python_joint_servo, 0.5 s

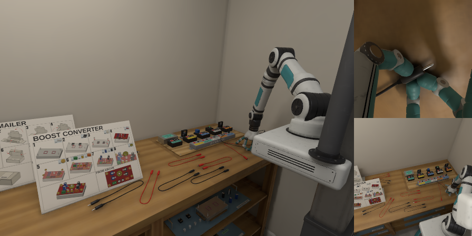R joints 37 51 106 -1 21 -143, 455 -302 0, 1 -2 -100, -29 96 -2, 11, tips 0 -13 133, 107 -34 135, 7 11 132, -8 11 133, -109 -35 133. Torso joints 814. Base. Camera -198 864 570, 76 -59 -28, -60 -80 4
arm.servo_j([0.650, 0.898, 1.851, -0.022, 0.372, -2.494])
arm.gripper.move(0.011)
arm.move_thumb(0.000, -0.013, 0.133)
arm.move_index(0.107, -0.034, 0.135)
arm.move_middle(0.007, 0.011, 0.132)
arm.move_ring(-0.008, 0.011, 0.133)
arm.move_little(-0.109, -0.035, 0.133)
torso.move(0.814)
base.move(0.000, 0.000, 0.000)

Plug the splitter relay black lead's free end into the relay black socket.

arm.servo_j([0.627, 0.787, 1.857, -0.026, 0.469, -2.469])
arm.gripper.move(0.000)
arm.move_thumb(0.000, -0.010, 0.131)
arm.move_index(0.102, -0.033, 0.137)
arm.move_middle(0.006, 0.009, 0.131)
arm.move_ring(-0.007, 0.010, 0.132)
arm.move_little(-0.103, -0.033, 0.137)
